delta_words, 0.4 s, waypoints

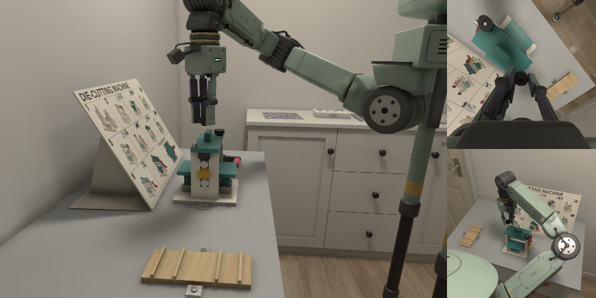R -38 126 697, 1 100 0, 62 -1 -78, 25. Base. Camera 1118, 0 28 96, 100 -2 0

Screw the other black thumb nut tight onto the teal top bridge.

R left 22 down 25 away 1 ccw 7 close 8 B501500500
